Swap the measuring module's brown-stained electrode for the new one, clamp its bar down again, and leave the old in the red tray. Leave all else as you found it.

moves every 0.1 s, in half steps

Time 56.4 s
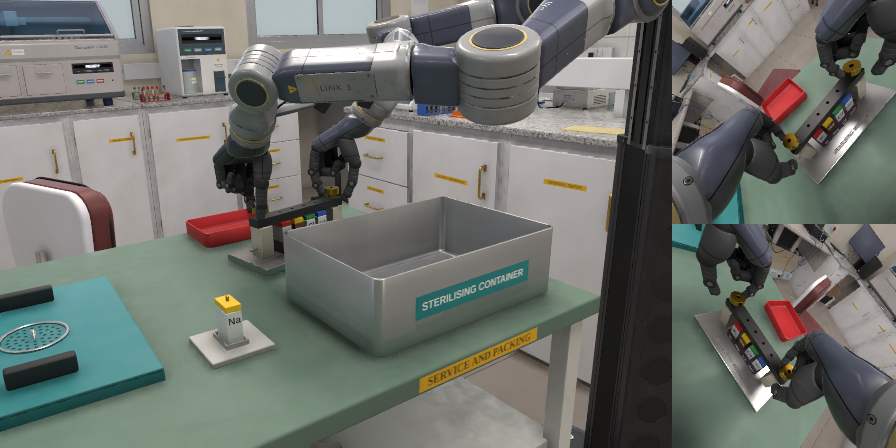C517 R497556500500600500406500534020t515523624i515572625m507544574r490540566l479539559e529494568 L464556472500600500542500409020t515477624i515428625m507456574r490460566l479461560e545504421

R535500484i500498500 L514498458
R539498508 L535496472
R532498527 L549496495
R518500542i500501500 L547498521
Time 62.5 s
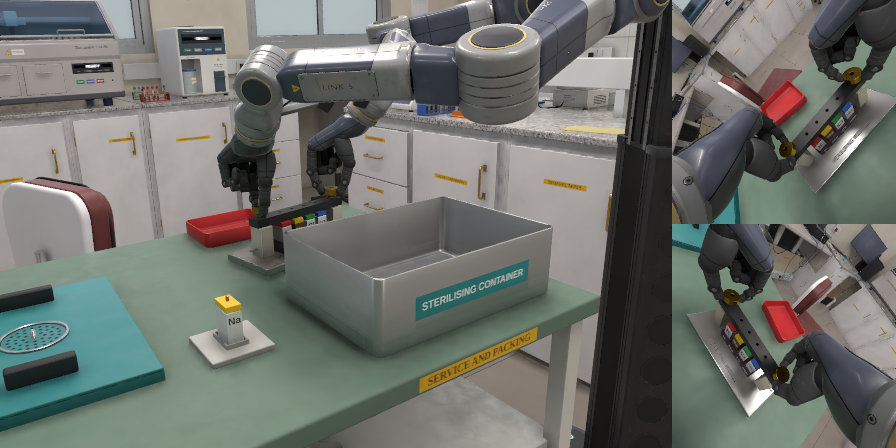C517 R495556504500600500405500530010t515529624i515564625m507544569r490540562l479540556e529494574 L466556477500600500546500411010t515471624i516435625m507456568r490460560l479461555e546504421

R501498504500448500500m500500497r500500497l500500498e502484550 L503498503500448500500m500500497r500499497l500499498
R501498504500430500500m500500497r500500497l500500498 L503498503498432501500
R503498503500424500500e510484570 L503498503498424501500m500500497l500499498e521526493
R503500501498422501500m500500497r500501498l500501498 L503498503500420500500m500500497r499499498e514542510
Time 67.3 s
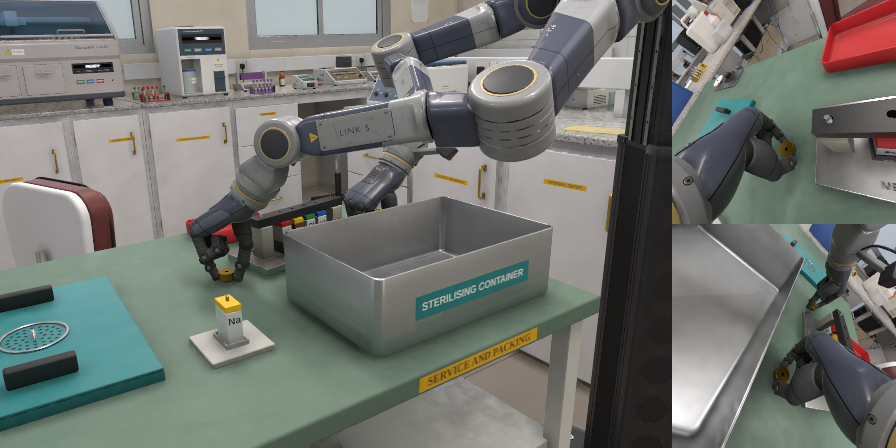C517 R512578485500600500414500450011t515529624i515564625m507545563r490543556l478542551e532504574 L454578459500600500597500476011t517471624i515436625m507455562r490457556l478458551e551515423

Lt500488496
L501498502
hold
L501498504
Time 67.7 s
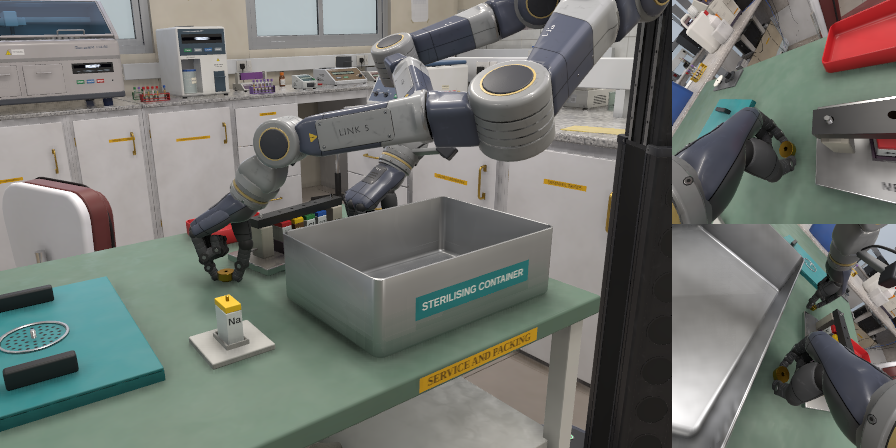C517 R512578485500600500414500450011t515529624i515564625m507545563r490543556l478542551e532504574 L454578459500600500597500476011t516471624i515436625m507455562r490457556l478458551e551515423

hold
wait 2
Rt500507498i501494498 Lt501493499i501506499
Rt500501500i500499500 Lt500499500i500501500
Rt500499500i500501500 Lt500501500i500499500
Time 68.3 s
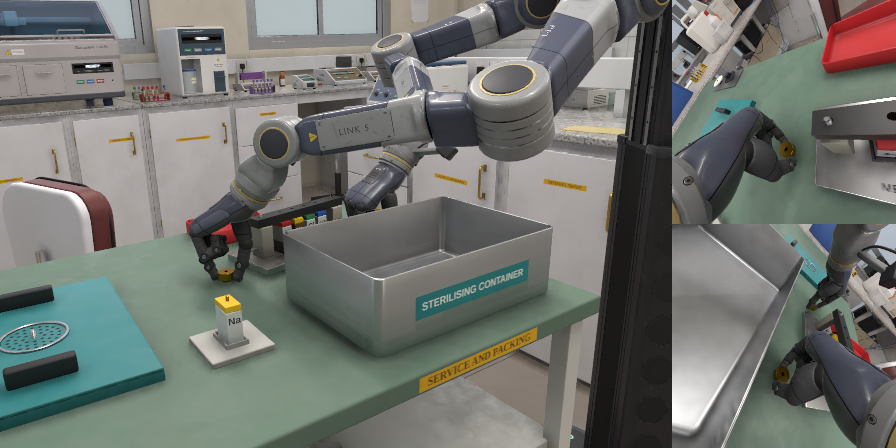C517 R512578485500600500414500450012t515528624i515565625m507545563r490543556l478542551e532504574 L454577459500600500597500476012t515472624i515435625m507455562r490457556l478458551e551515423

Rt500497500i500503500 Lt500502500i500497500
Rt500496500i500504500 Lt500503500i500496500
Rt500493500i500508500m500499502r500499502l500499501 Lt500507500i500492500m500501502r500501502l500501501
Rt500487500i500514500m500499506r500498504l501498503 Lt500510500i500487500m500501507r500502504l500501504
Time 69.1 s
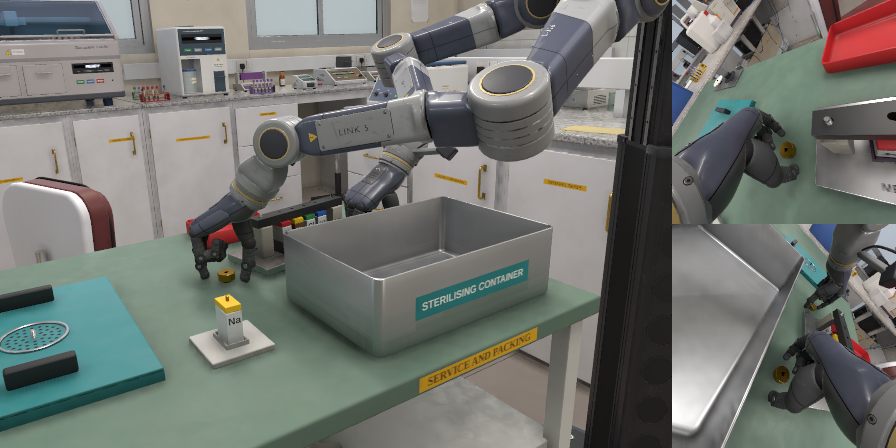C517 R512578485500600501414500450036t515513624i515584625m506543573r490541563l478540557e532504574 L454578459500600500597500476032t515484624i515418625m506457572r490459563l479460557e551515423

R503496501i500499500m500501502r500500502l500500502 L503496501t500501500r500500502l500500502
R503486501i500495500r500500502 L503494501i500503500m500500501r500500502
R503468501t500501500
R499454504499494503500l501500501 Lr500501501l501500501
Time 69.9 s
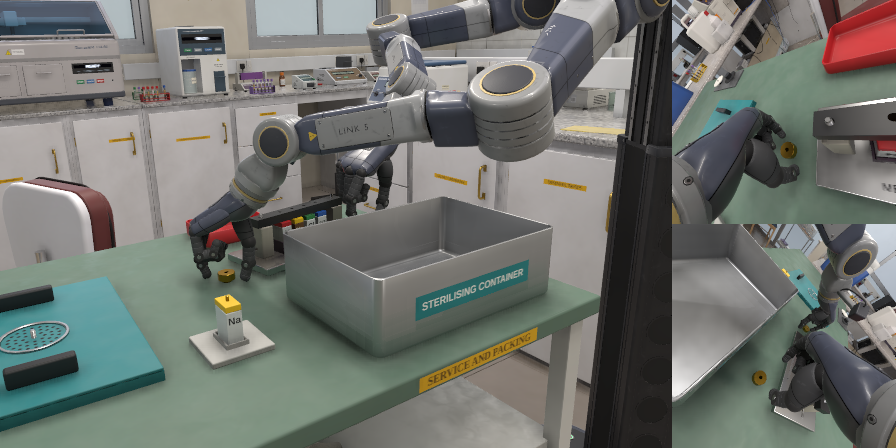C517 R509563488492600499432494427031t515515624i515578625m506544574r490541566l479539559e530493582 L454577459500600500597499476031t515485624i515421625m506456574r490460566l478461560e551515423

R487476523501446515500
R484480522501446515500e501442535
R486482521501446515500e498420520
R488482521500452513500
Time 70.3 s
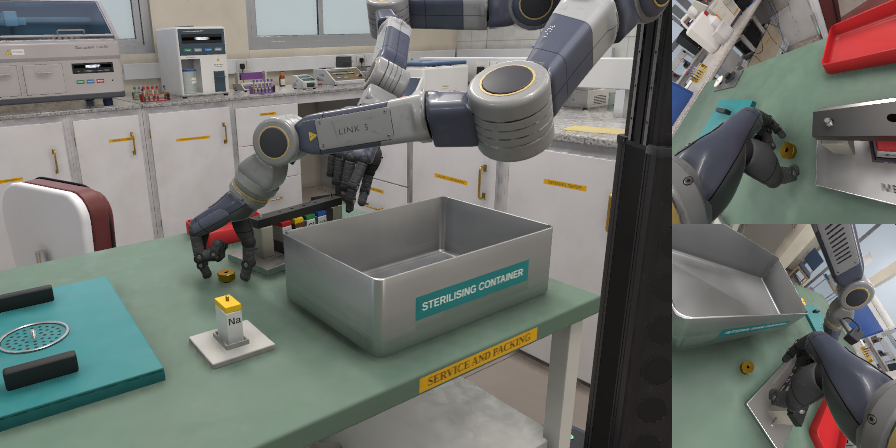C517 R505559492482598495468489406031t515515624i515578625m506544574r490541566l479539560e530480590 L454577459501600500597499476031t515485624i515421625m506456574r490460566l478461560e551515423

R490484516499464509500
R493488511498474507500e501444485 L503498501
R495490510500478506500e502490508
R495492510501478508500
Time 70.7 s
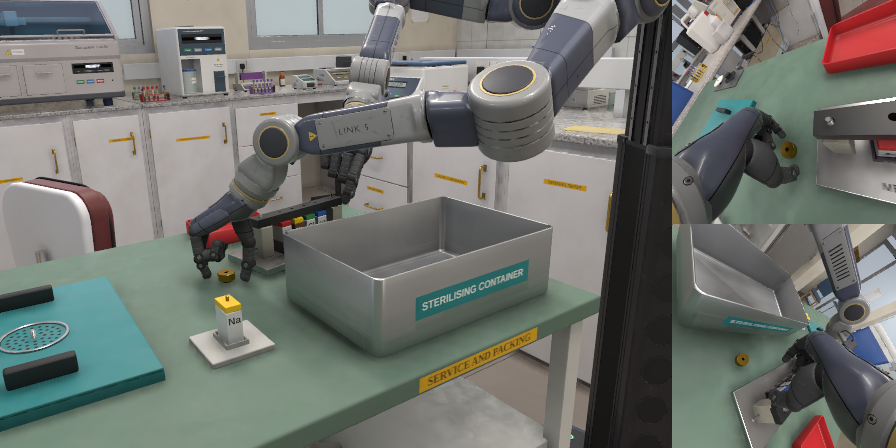C517 R502556494478597490488487402031t515515624i515578625m506544574r490541566l479539560e530468589 L454577459500600500597500476031t515485624i515421625m506456574r490460566l478461560e551515423

R496492514501470508500e512586555 L503488503
R493488517501462510500e522620560 L503474503
R490480520500454513500e524608543 L504460505499502503500
R487480523500450513500 L511446513494510506500
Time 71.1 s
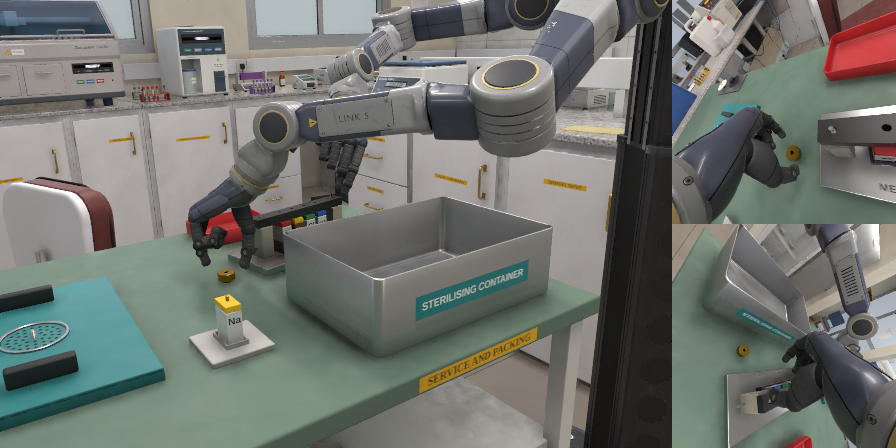C517 R500553498475595483519488403031t515515624i515578625m506544574r490541566l479539560e534488600 L454571460499600499597501474031t515485624i515421625m506456574r490460566l478461560e551513421

R486482521501446515500 L523442524488518508500
R484482522501444516500 L534446539482530514500
R484486522501446515500e495516478 L542450551476538518500
R485496520500452513500e492506475 L546452557475542519500
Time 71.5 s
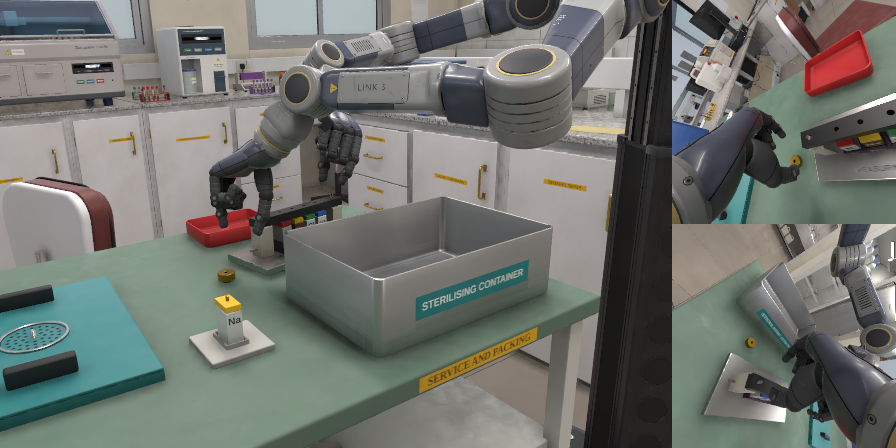C517 R496550502474592472557492418031t515515624i515578625m506544574r490541566l479539560e535496599 L461559469485598485587506451031t515485624i515421625m506456574r490460566l478461560e553510417

R489508516502462512500 L545456555475542519500
R495522510502476508500 L541462548476536518500e498478488
R497526505501488504500 L533474538482530514500
R501516502 L522498522490518508500
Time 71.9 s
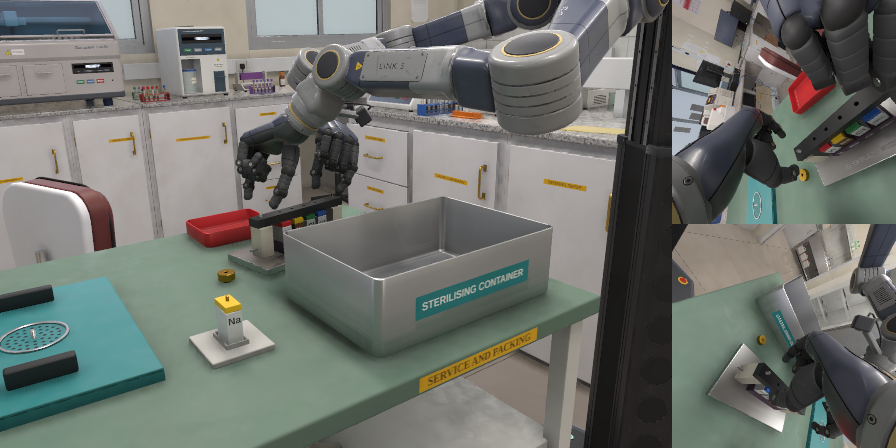C517 R494555503474591468570495429031t515515624i515578625m506544574r490541566l479539560e534499595 L468552478469592476571506430031t515485624i515421625m506456574r490460566l478461560e554506414

L510516511495508504500
hold
L503504503
hold
hold
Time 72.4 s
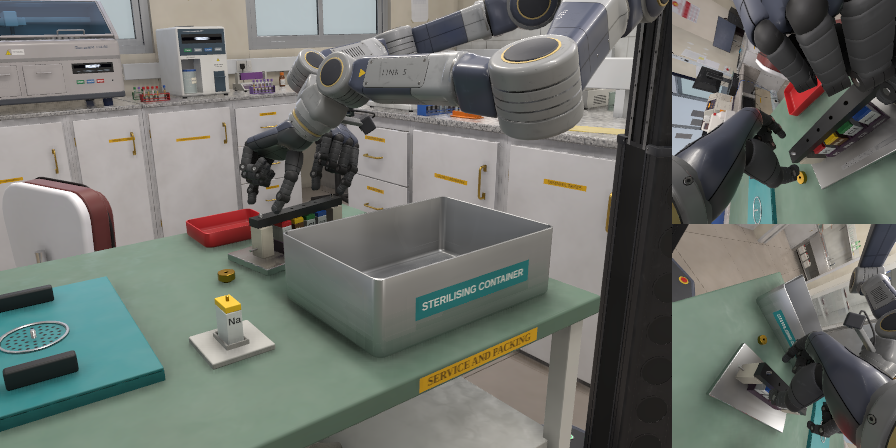C517 R494555503474591468570495429031t515515624i515578625m506544574r490541566l479539560e534499595 L468555479467591475570505429031t515485624i515421625m506456574r490460566l478461560e554507414

R503508501t500505500i500495500 L503506501t500495500i500505500
R503516501 L502514499500502500500
R503520501 L502520499
R503520501t500504500i500496500 L500520500t500496500i500504500
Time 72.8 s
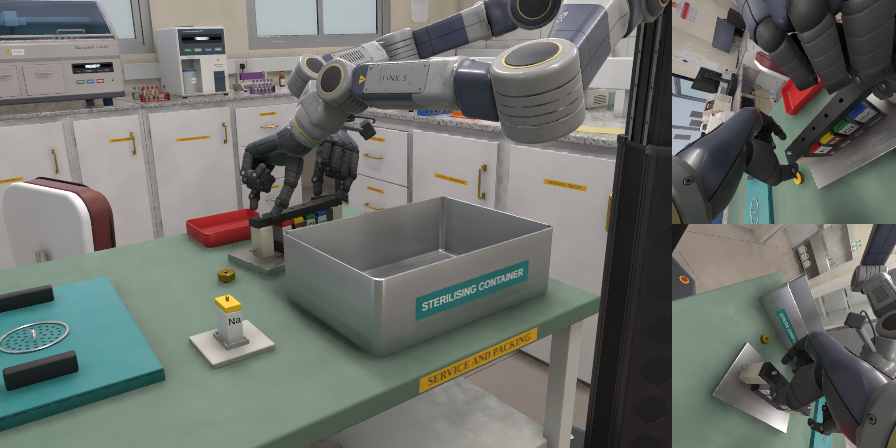C517 R494558503474591469570495428024t515520624i515574625m506544574r490541566l479539560e535501594 L468558479467591475569505428024t515480624i515426625m506457574r490460566l478461560e555509414

R504516501 L501516502i500504500
R504510501t500503500i500496500 L503512503t500497500i500504500
R503504501t500504500i500496500 L504506501t500497500i500504500
Lt500497500i500504500
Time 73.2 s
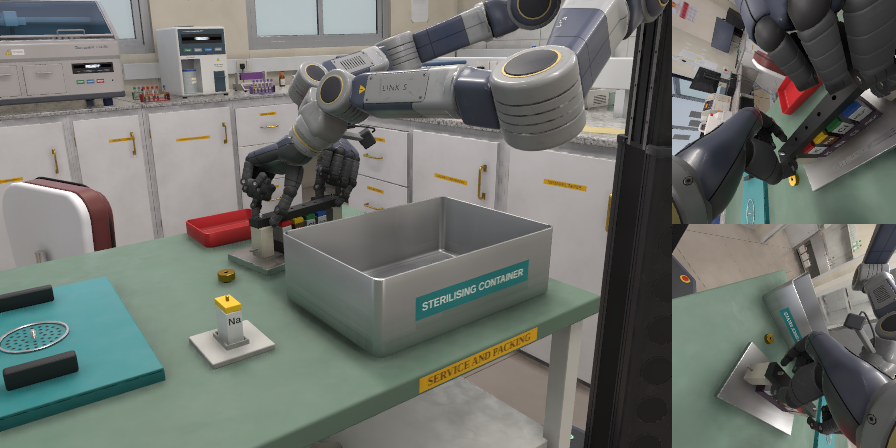C517 R494561503474591468570495429019t515523624i515569625m506544574r490541566l479539560e535502594 L468561479467591475569505428019t515477624i515430625m506457574r490460566l478461560e556511415

Rt500504500i500496500 Lt500496500i500504500
Rt500504500 Lt500496500i500504500
Rt500504500i500496500 Lt500496500i500504500
Rt500499500i500496500 Lt500496500i500504500
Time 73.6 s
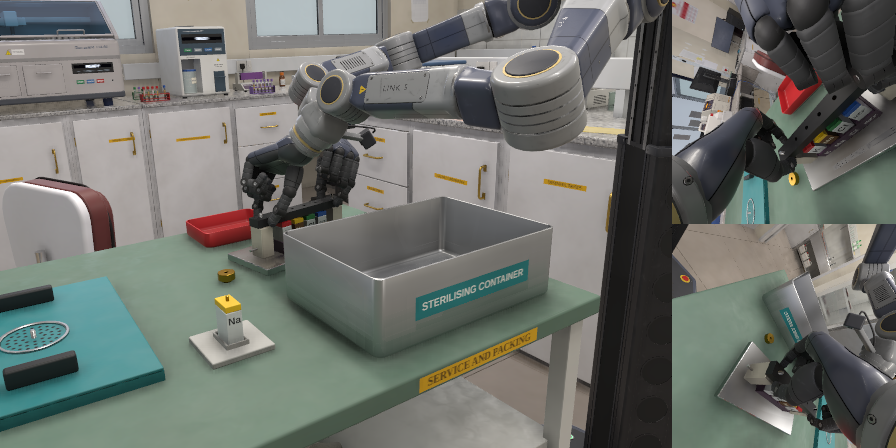C517 R494561503474591469570495428013t515527624i516566625m506544574r490541566l479539560e535502594 L468561479467591475569505428012t515472624i516434625m506457574r490460566l478461560e556511415

Ri500496500 Lt500496500i500504500
Ri500498500 Lt500497499i500503499
R503496501t501508499i501496499l500500499 L503494501t500491497i501510497m500500498r500499498l501499498
R503490501t501515497i501490497m500500497r500500497l501500497 L501490502t501485495i502516494m500500497r500500497
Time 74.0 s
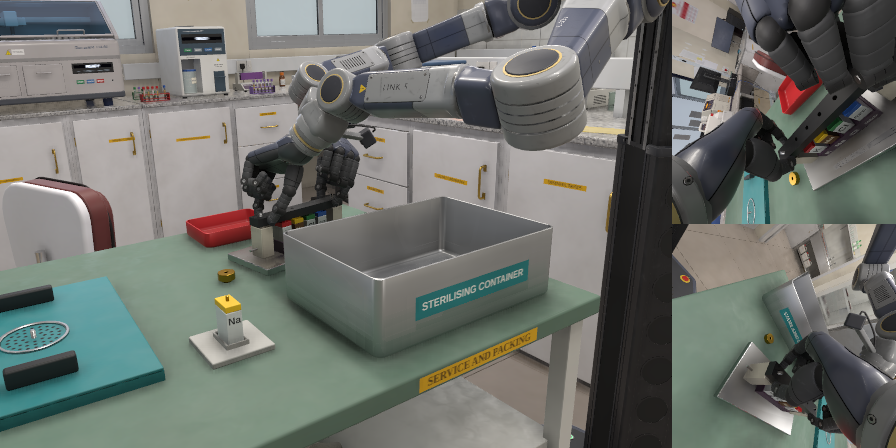C517 R494560503474591469570495429011t515527624i516563625m506544574r490541566l478539559e535502594 L468560479467591475569505428010t515471624i515436625m506457573r490460565l479461558e556510415

R503482501t501519495i502485495 L501482502t501484495m500500497r500500497l501499497
R503474501t501516495m500500497r500500497l501501497e494484500 L503474501t501484495i502516495m500500497r500500497
R503468501t502517495i503483494m500500497r500500497l501500497e494480502 L504468501m500500497r500500497l500500498
R504462501m500500497l500500498e497482505 L503462503m500500497r500500497l500500498
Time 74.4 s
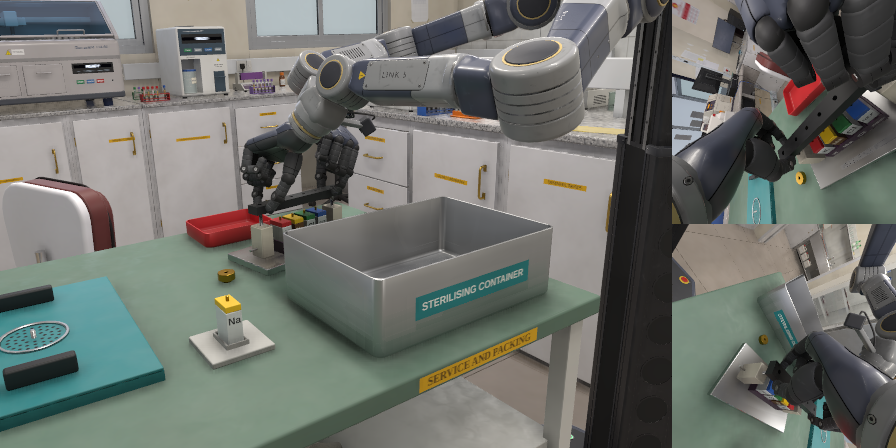C517 R494554503474591469570495428009t515529624i516562625m506544570r490541561l479539555e534499595 L468554479467591475569505428009t515470624i515437625m506456569r490460561l479460556e555508414

R506458506497504499500m500500497r500500497l500500498e501482515 L502456512500504500500i503515495m500500497r500500497l500500498
R512462517499512498500t501517495m500500497r500500497l500500498 L502460527500512500500
R523492537500526500500 L505492561500526500500m500500497r500499497l500499498e470480518
R534528554501540502500m500500497r500501497l500501498 L508528594500540500500
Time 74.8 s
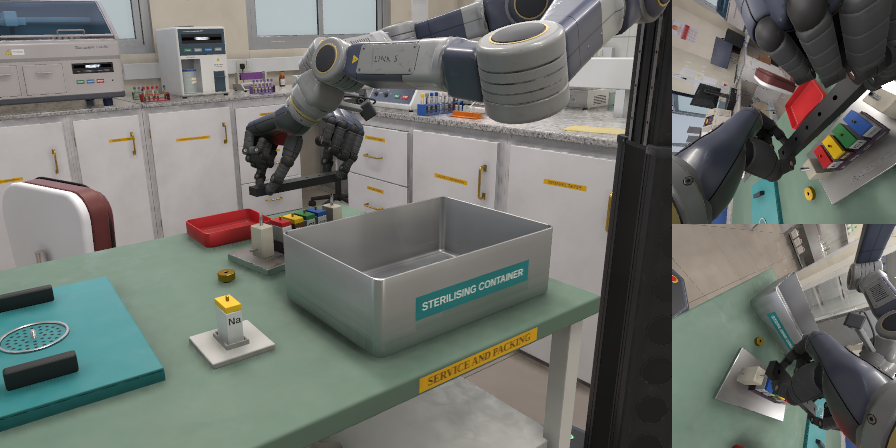C517 R497551509470591473558495419010t515529624i516562625m506544566r490540558l479539553e537496603 L468550488464591480558505419009t515470624i516437625m506456565r490459558l479459553e551503415

R539546561500548500500 L510546615500548500500m500500497l500499498
R539550561498550501500m500500497e553500573 L513550622500552500500
R534552560500552500500m500501498r499501499l500501499 L515552623500552500500m500499498r499499499l500499499
R530552560500550500500 L518554620502550499500
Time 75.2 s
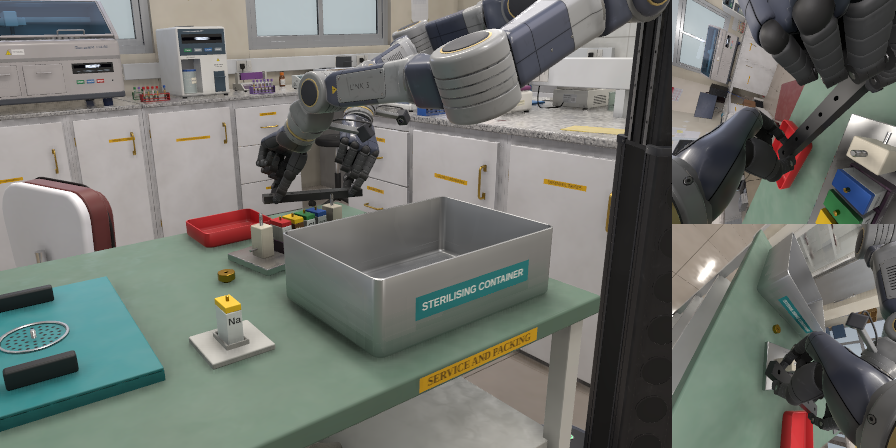C517 R505562523462591486523495403010t515529624i516562625m507545563r490542556l478541551e548496620 L469562516460591495523504403009t515470624i516437625m506456563r490459557l478458551e541505428

R525550551500544500500 L518552606502546499500
R520546542500538500500 L517546591501540502500t502484496r500498499
R514542525500526500500e518520511 L515544558501526502500e491524556
R509542508e510530499 L510544524502512499500e500522532
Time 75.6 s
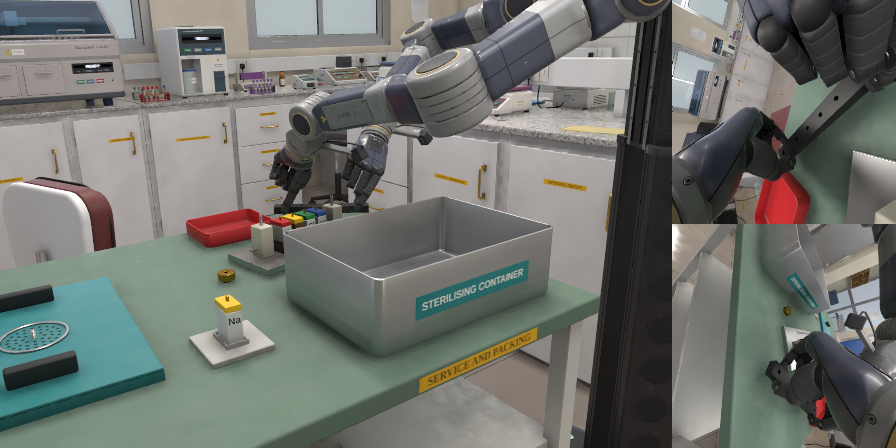C517 R508573532459591495499494400010t515529624i516562625m507545563r490542556l478541551e554496626 L472572533460591505498505400009t516470624i516437625m506455562r490457556l478458551e536511444

R504536499e502526493 L503536503
R501524497e498514492 L503526497
R501512497e496504495 L503512497
R502504499e497502497 L504504499
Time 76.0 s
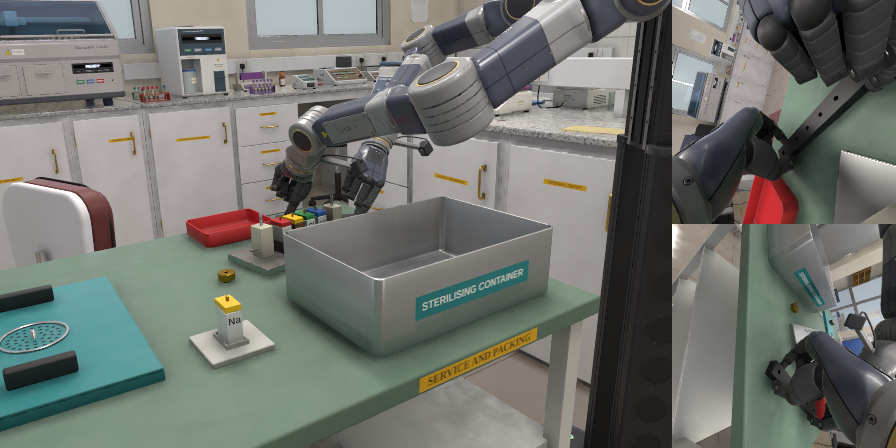C517 R508577531459591495499495400010t515529624i516562625m507545563r490542556l478541551e555500625 L472577533460591506498505400009t516470624i516437625m506455562r490457556l478458551e537514446

Re495498497
hold
R502500499500502500500t501514496i502486495r500501500 Lt502486496i501513496
Rt500506499i500494499 Lt501494499i501506499
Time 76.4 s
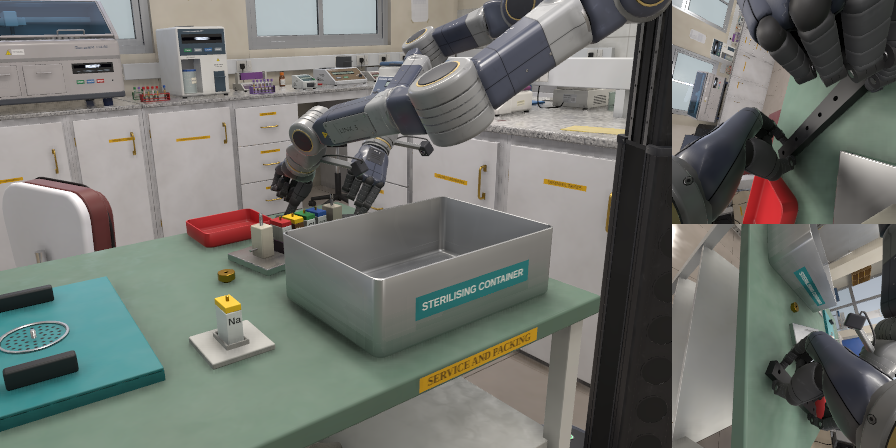C517 R508577532459591496498495400010t515529624i516563625m507545563r490542556l478541551e555500625 L472577533460591506498505400009t515470624i516437625m506455562r490457556l478458551e537514446

Rt500499500i500501500r500499500 Lt500501500i500499500
Rt500498500i500502500r500499500 L502498499t500502500i500498500
Rt500497500i500502500 Lt500503500i500498500
Rt500496500i500503500 Lt501504500i501497500
Rt500488500i500511500m500499504r500500503l500500502 Lt500512500i500490500m500501504r500502504l501502502
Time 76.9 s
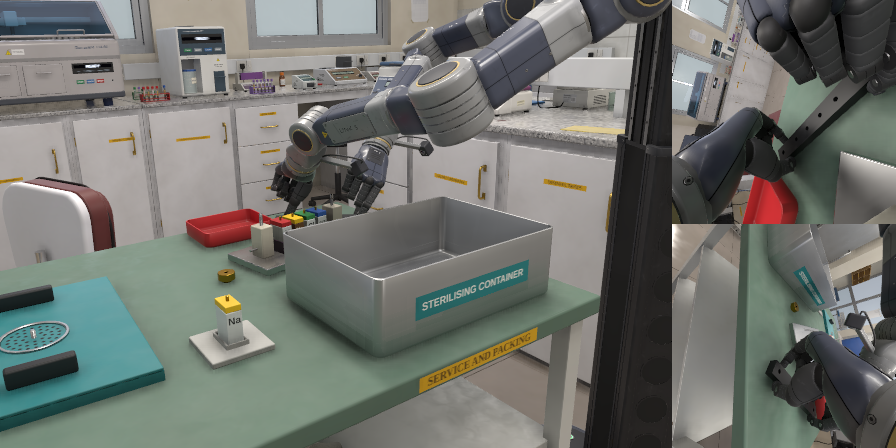C517 R508577532459591496498495400014t515527624i516566625m507545563r490542556l478541551e555501625 L472577533460591506498505400014t515473624i516433626m506455562r490457556l478458551e537514446

Rt501479500i500517500m500499506r500499504l500499503 Lt501521500i500484500m500501506l500501503
Rt501479500m500500506l501498506 Lt501521499i499487500m500500506r500502507l500502505
Rt502483499m500500506r500499506 Lt501516499m500500506r500500504l500501503
Rt502490499m500499505l500500503 L502500499t501509499m500500506r500500504
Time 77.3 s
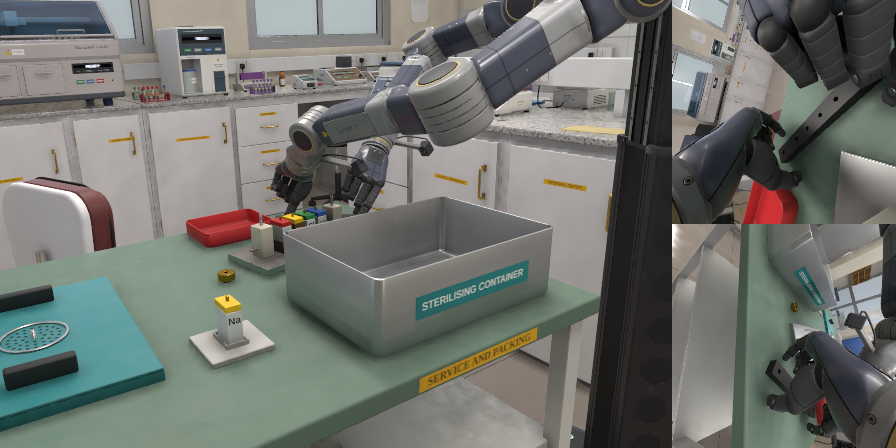C517 R508577532459591496498495400043t514505624i515582626m507544570r490540561l479539556e555501625 L472577533460591506498505400043t515495624i515418626m506456570r490459562l478460556e537514446

Rt502495499m500499504r500500504l500500502 Lr500500502l501500502
Rt501499500l500500502 Lt501501500r500500502
Rt501502500 Lt501498501r500500502
Rt501504501r500500501 Lt501496501l500500502
Rt501505501 Lt501495501r500501501
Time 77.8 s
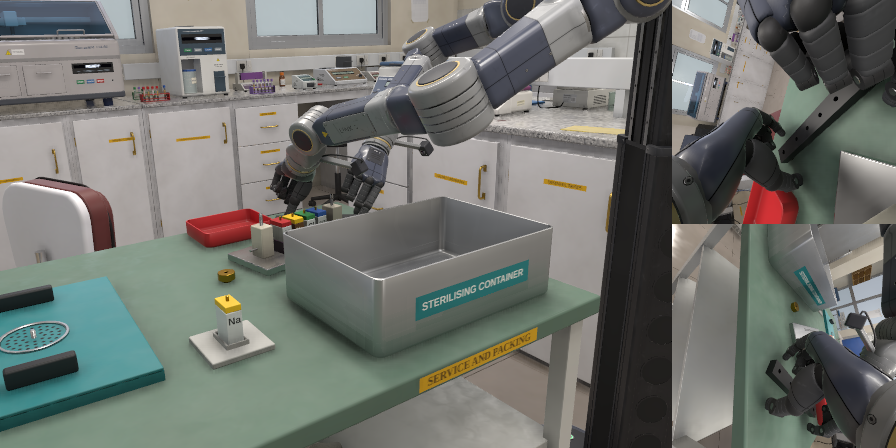C517 R508577532459591496498495400046t515502624i515583625m507543574r490540566l478539559e555501625 L472577533460591506498505400045t515497624i515417626m506456574r490459566l479460559e537514446

Rt501506501 Lt501494500
Rt502507501 Lt501494500
Rt502507500 Lt501494500
Rt502507500 Lt501495500
Rt502506500 Lt501495500
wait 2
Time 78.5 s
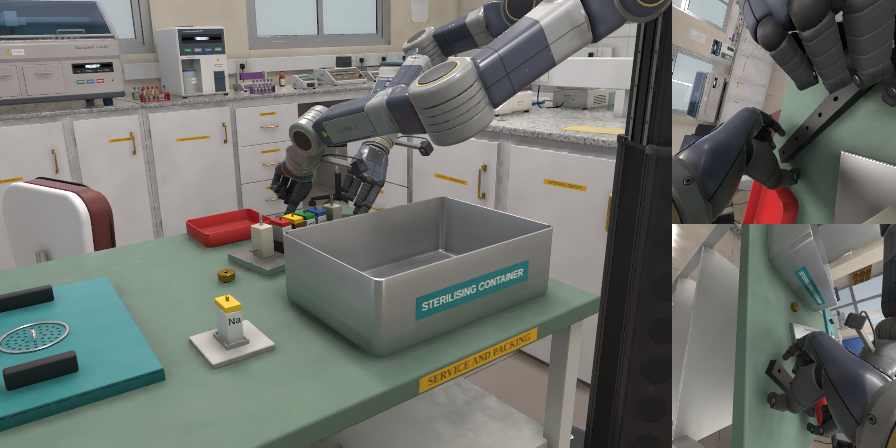C517 R508577532459591496498495400038t515510624i515583625m507543574r490540566l478539559e555501625 L472577533460591506498505400037t515489624i515417626m506456574r490460566l478460559e537514446

R501498497t502503500 L502498499
R501496497 L502496499
R503482497 L502480499
R503462497t500499500e494470506 L502460499t500501501
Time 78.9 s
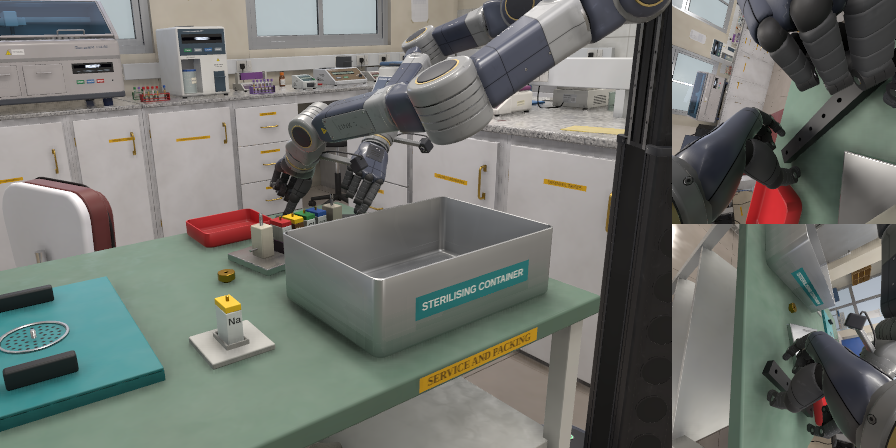C517 R508575532459591496498495400035t516513624i516583625m507543574r490540566l478539559e555500625 L472574533460591506498505400036t516487624i515417626m506456574r490460566l478460559e537513445

R498442492496508499500t499498500 L503436489501498502500
R493430484489520497500 L500420475501496502500t500502500
R488438475483534493500t499498500 L500428448500492500500t500501500e503464451
R481456468479544492500 L496448417500488500500e517474436
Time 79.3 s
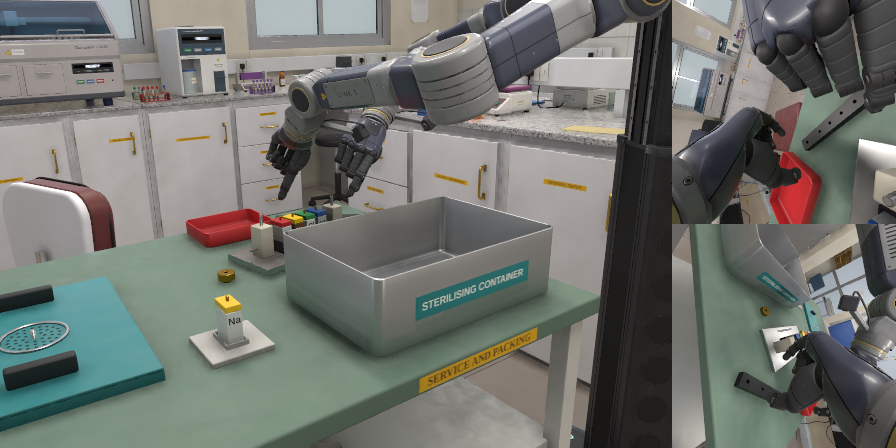C517 R505561528462592494479485403038t515511624i516583625m507543574r490540566l478539559e558502627 L471559524459591504502505400038t515489625i515417626m506456574r490460566l478460559e537506437

R476470466477548493500 L493470395500486500500e533490428
R476480466475550494500 L492484385502484499500e542498429
R478484465475550494500 L493488382502484499500e548502434
R478484465477548493500 L496490384500484500500e548502442
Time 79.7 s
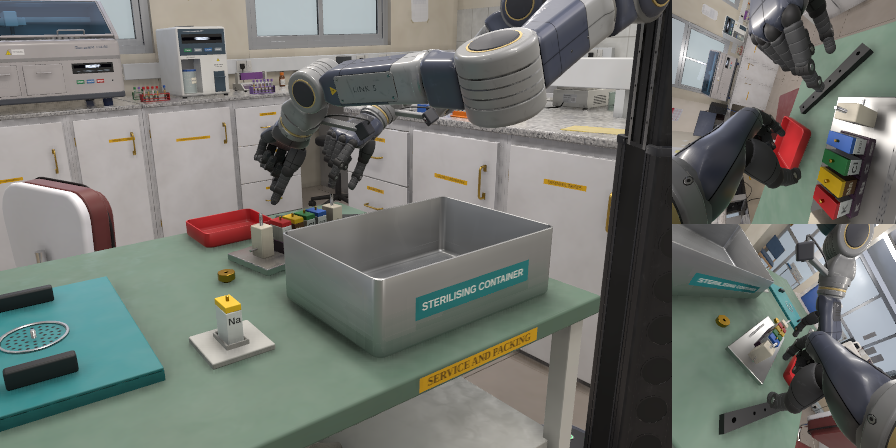C517 R500557520465593490444471422038t515510624i516583625m507543574r490540566l478539559e566526617 L470556499458591500514506401038t515490625i515417626m506456574r490460566l478460559e546505421

R478486465477548493500 L494490384500484500500e550502448
R479488467475548494500 L492490385500484500500e550502454
R479488467475548494500 L492490385500484500500e548504461
R479486467476550491500 L494490386501484502500e547500464
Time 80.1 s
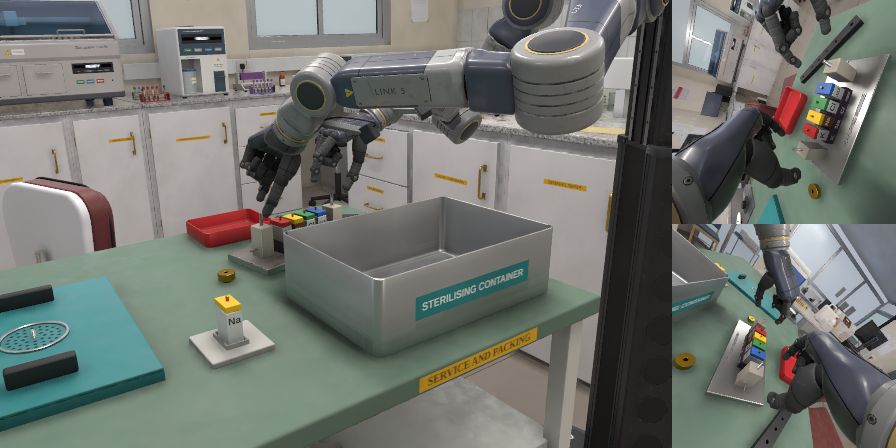C517 R495554512467593485418464455038t515510624i516583625m507543574r490540566l478539559e570540599 L468554472458591495527507404038t515490625i515417626m506456574r490460566l478460559e558506410

R479486467476550491500 L494490384500484500500e543498469
R478486465477548493500 L492488385500484500500e539502477
R478486465475548494500 L492490385500484500500e534500481
R479486467475548494500 L492490387500482500500e530496482
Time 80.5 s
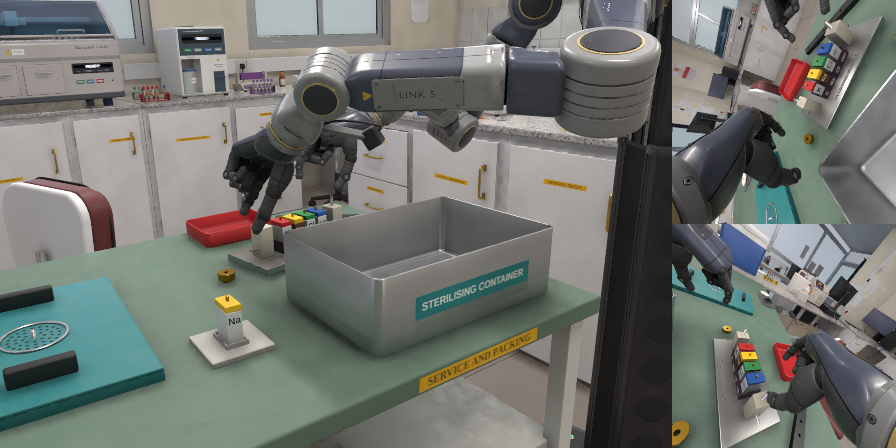C517 R489551504468593480406466495038t515510624i516583625m507543574r490540566l478539559e565542584 L467552446459591491538508408038t515490625i515417626m506456574r490460566l478460559e568506404

R479486469475548494500 L492488387498482501500e525496486
R479484469475550494500 L492488387499484503500e518496490
R479486469477550493500 L494492386501484502500e510494492
R479488467477548493500 L493498389500484500500e503496497
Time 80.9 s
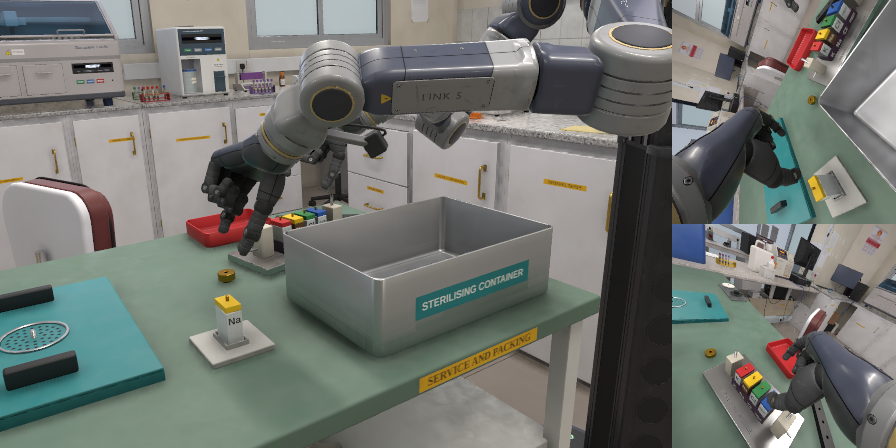C517 R484549497465591476410475536038t515510624i516583625m507543574r490540566l478539559e556537570 L465550420460590486550509414038t515490625i515417626m506456574r490460566l478460559e573505401

R479496467474548492500 L494522411500486500500e497508505
R479504469474548492500 L498548444500492500500e494520513
R484526476479542494500 L500554475498496501500e492524515
R487546481484532495500 L502542493e494520513
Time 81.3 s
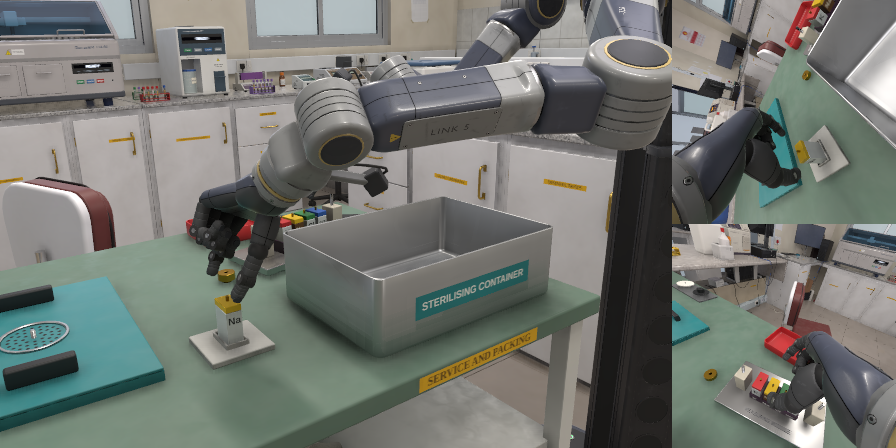C517 R479553490462588473427489567038t515510624i516583625m507543574r490540566l478539559e552531556 L465560408461590484554509416038t515490625i515417626m506456574r490460566l478460559e573508403

R492548490491520497500 L503522501
R499538498
R503522503
R503508503
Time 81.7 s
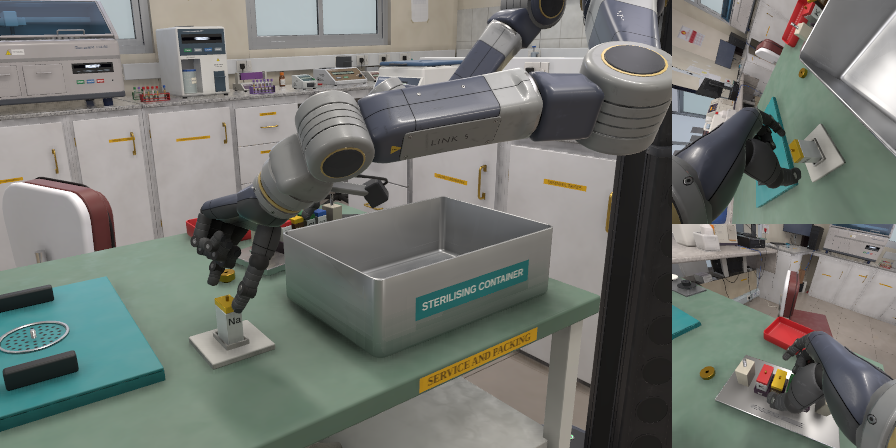C517 R479560489461588473431491572038t515510624i516583625m507543574r490540566l478539559e553531552 L465562408461590483554508417038t515490625i515417626m506456574r490460566l478460559e573510404

hold
hold
R501506502t500503500i500498500 L503506503t500498500i500502500
R501514504t500505500i500495500 L503516503t500496500i500505500
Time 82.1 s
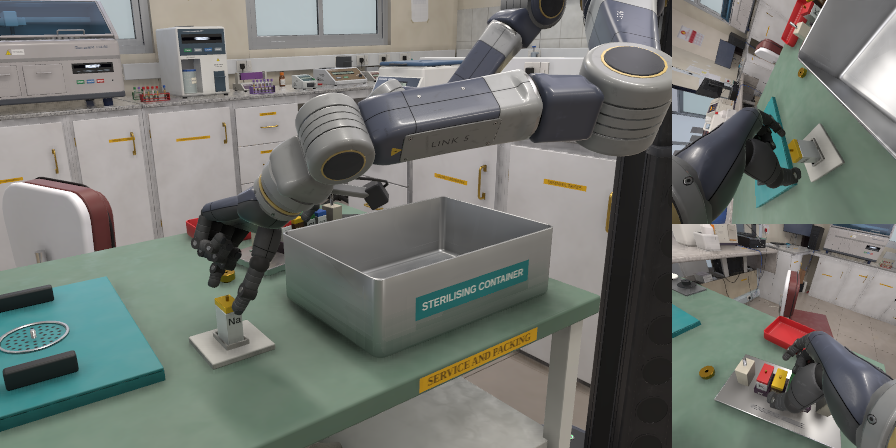C517 R478561489461588473431491572036t515512624i516582625m507543574r490540566l478539559e553531552 L465563408461590483554508417037t515489625i515418626m506456574r490460566l478460559e573510404

R503520503t500505500 L501520504
R503520503498500501500t500504500i500495500 L503520503t500496500i500505500
R503516501t500504500i500495500 L503516501t500496500i500505500
R501510502i500495500 L503510501i500505500
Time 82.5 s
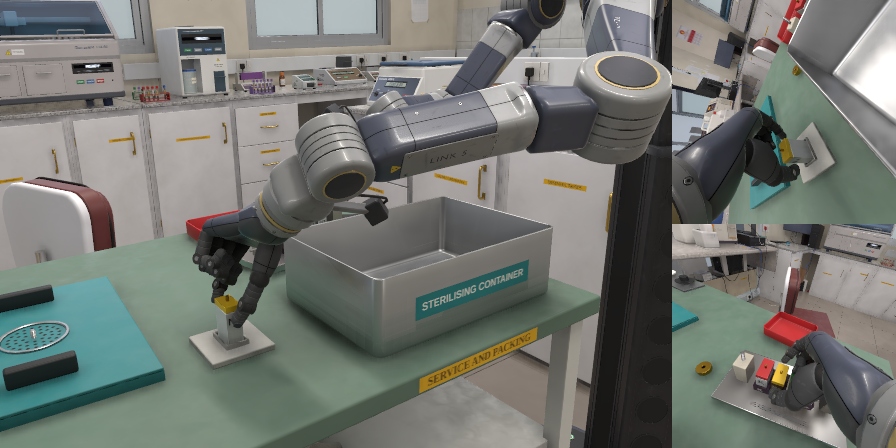C517 R478565489461588473431491572027t515517624i516575626m507543574r490540566l478539559e554533553 L465567408461590483554508417028t516484625i515425626m506456574r490460566l478460559e572512406

R503504501t500504500i500495500 Lt500496500i500506500
Rt500504500i500495500 Lt500495500i500506500
Rt500504500i500495500 Lt500495500i500506500
Rt500504500i500495500 Lt500495500i500506500
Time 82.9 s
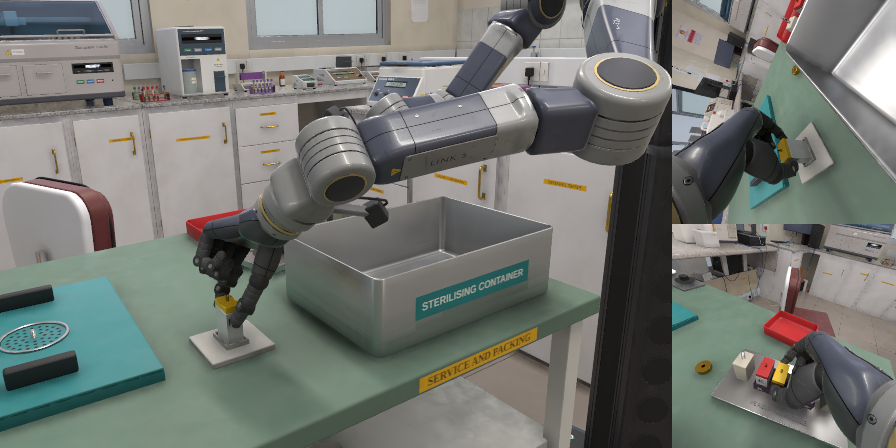C517 R479566489461588473431491572020t515521624i516569626m507543574r490540566l478539559e555533553 L465568409461590483554508417020t516479625i515431626m506456574r490460566l478460559e572513406

Rt500504500i500495500 Lt500495500i500506500
Rt499500500i500499500 Lt499496499i500505499
Rt500507499i500492498m500500499r500500499 Lt500489497i501512496m500500498r500500498l501500498
Rt501514497i502485496m500500497r500500497l501500497 L503494501t501482495i503518494m500500497r500500497
R501492502t502519495i503481494 L503476501t502480495i503518494m500500497r500500497l501500497
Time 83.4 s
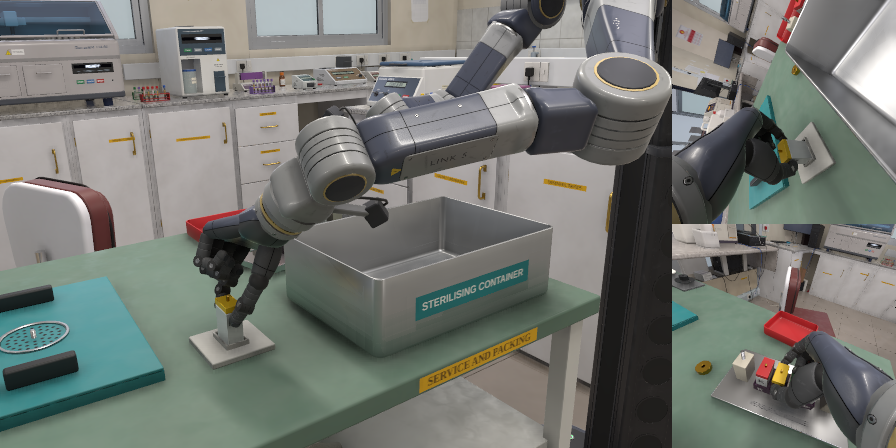C517 R478566489461588473431491572018t515523624i515567625m507543573r490540565l478539559e554533553 L465568408461590483554508417018t515478624i515434625m506456572r490460564l479460558e572513406

R503480503m500500497r500500497 L503454503t502479495i503518494m500500497r500500497
R503464503t502519495i502481494m500500497r500500497l501501498 L504428511m500500497r500500497l500500498e504466480
R503452503m500500497l501501498 L506410523m500500497r500500497l500500498e506454475
R501440502m500500497r500500497l500500498 L512410551500498500500m500500497r500500497l500500498e512458477
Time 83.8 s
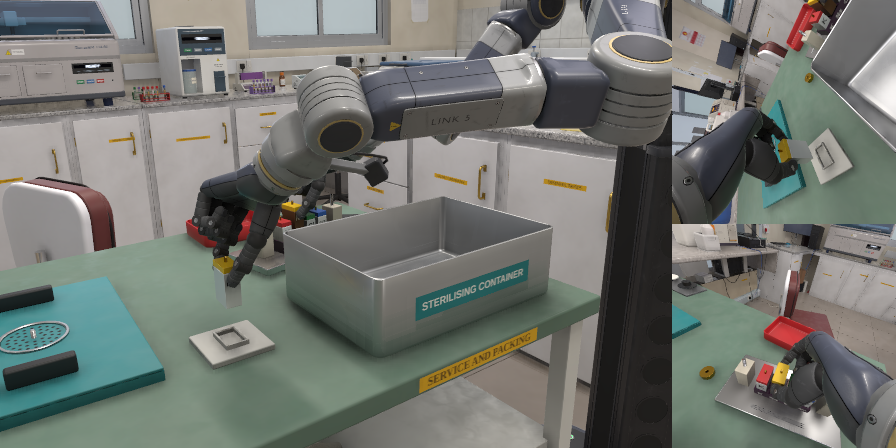C517 R479559489461588472431491572017t515523624i515567625m507543569r490540561l479540555e553532552 L465553411460590483555508417017t515477624i516434625m507456568r490460561l479460555e574506401

R500434506500498500500m500500497l500500498 L517422579500494500500e513464481
R485444520500490500500m500500497r500501497l500500498 L520446601500492500500m500500497r500499497l500499498e508472487
R468464536500480500500 L523468615500492500500e499474492
R443490558500468500500m500501498r500501498l500501498e490506566 L525478620502492499500m500500497l500499498e488470495
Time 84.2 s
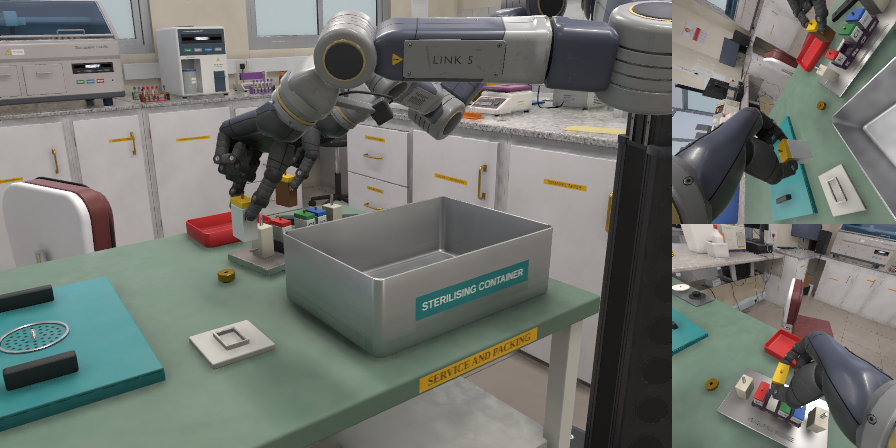C517 R475548492463588470425491566017t515523624i515566625m507543565r490541558l479540553e550530556 L469541431461590481559508419017t515477624i516434625m507456565r490459558l479459553e576499398

R426512577500456500500e496512585 L523480621502492499500e475470502
R419522586500450500500 L523480621500492500500m500499498r499499499l500499499
R420524583500452500500t501519495m500501498r499501499l500501499 L525480620502492499500
R427524574498456501500 L526480618502492499500
